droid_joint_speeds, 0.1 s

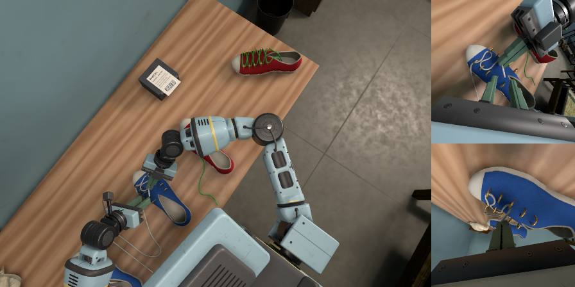R joints 126 44 -95 94 130 -52 100, 559 -86 103, 0 76 -65, -90 -28 -33, 1. L joints 127 24 -86 89 113 -63 4, 540 -33 134, -5 -61 -79, -83 -41 37, 26. Torso joints 309. Base. Camera 350 -181 1175, 10 -16 -98, -80 -60 1

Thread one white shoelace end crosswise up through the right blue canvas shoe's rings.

[0.03, -0.27, 0.08, -0.30, -0.13, -0.43, -0.54, 1.00, -0.16, -0.01, 0.09, -0.25, 0.29, -0.24, -0.17, 0.76, 0.000, 0.000, 0.000, 0.00]
